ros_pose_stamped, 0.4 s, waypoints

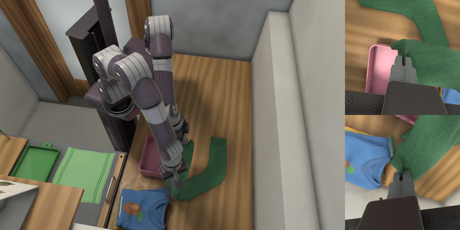R 386 -362 1004, 9 -8 -99, 66 76 0, 3. L 357 -189 1006, 31 6 -95, 24 -97 2, 3. Base. Camera 525 -672 1957, -23 51 -83, 91 40 -1
right_pose: {position: {x: 0.3857, y: -0.3624, z: 1.0044}, orientation: {x: 0.349, y: 0.935, z: -0.022, w: 0.056}}
right_gripper: {position: 0.0032}
left_pose: {position: {x: 0.3567, y: -0.1894, z: 1.0064}, orientation: {x: -0.980, y: -0.121, z: -0.158, w: 0.009}}
left_gripper: {position: 0.0033}
base: {forward: 0.0000, left: 0.0000, turn_left: 0.000}

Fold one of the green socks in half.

right_pose: {position: {x: 0.3843, y: -0.3619, z: 1.0025}, orientation: {x: 0.349, y: 0.935, z: -0.019, w: 0.052}}
right_gripper: {position: 0.0005}
left_pose: {position: {x: 0.3561, y: -0.1896, z: 1.0047}, orientation: {x: -0.980, y: -0.121, z: -0.156, w: 0.009}}
left_gripper: {position: 0.0004}
base: {forward: -0.0001, left: 0.0000, turn_left: 0.000}
